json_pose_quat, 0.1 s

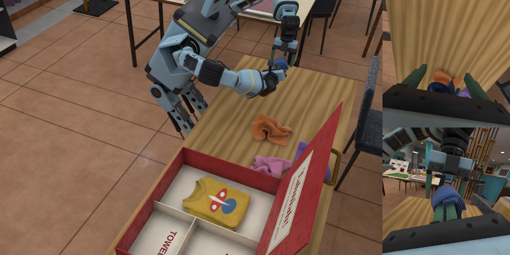R 519 -62 1069, 3 100 0, 92 -3 40, 4. L 516 4 1049, -1 -13 -99, 100 4 -1, 90. Base. Camera 785 -1650 2056, -32 67 -67, 90 43 0
{"right": {"position": [0.519, -0.062, 1.069], "rotation": [0.379, -0.394, -0.586, -0.598], "gripper": 0.004}, "left": {"position": [0.516, 0.004, 1.049], "rotation": [0.042, 0.691, 0.720, -0.051], "gripper": 0.090}, "base": [0.000, 0.000, 0.000]}

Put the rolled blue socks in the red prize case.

{"right": {"rotation": [0.380, -0.394, -0.585, -0.598], "gripper": 0.000}, "left": {"position": [0.515, -0.008, 1.044], "rotation": [0.007, 0.708, 0.706, -0.006]}}
